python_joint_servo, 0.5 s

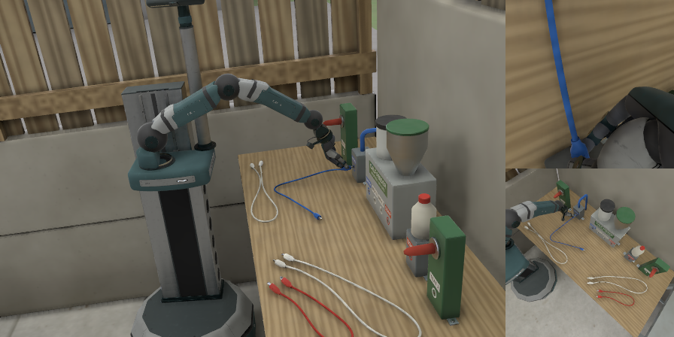R joints -99 57 68 25 -112, -19 726 879, 46 67 -58, -73 -9 -67, 2, tips 18 36 123, 16 60 125, 7 45 63. Torso joints 624. Base. Camera 1866 509 1780, -90 -7 -42, -3 99 -11
arm.servo_j([-1.730, 1.003, 1.185, 0.441, -1.961])
arm.gripper.move(0.002)
arm.move_thumb(0.018, 0.036, 0.123)
arm.move_index(0.016, 0.060, 0.125)
arm.move_middle(0.007, 0.045, 0.063)
torso.move(0.624)
base.move(0.000, 0.000, 0.000)

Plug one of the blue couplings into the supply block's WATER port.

arm.servo_j([-1.727, 1.023, 1.141, 0.455, -1.963])
arm.gripper.move(0.000)
arm.move_thumb(0.020, 0.066, 0.109)
arm.move_index(0.022, 0.030, 0.110)
